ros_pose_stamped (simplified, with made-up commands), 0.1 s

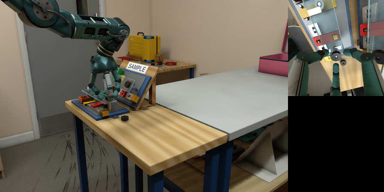R 545 96 924, 7 -7 -99, 72 -69 10, 43, tips 0 -30 152, 27 15 152, -26 15 152. Base. Camera 173 -719 1192, 52 80 -29, 84 -55 -1
pose: {position: {x: 0.5448, y: 0.0961, z: 0.9238}, orientation: {x: 0.919, y: 0.391, z: 0.019, w: 0.048}}
gripper: {position: 0.0433}
thumb: {thumb_x: 0.0000, thumb_y: -0.0297, thumb_z: 0.1519}
index: {index_x: 0.0265, index_y: 0.0153, index_z: 0.1523}
middle: {middle_x: -0.0255, middle_y: 0.0147, middle_z: 0.1524}
base: {forward: 0.0000, left: 0.0000, turn_left: 0.000}

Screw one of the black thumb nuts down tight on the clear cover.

pose: {position: {x: 0.5448, y: 0.0961, z: 0.9257}, orientation: {x: 0.914, y: 0.403, z: 0.020, w: 0.047}}
gripper: {position: 0.0457}
thumb: {thumb_x: 0.0000, thumb_y: -0.0321, thumb_z: 0.1526}
index: {index_x: 0.0265, index_y: 0.0150, index_z: 0.1524}
middle: {middle_x: -0.0254, middle_y: 0.0148, middle_z: 0.1527}
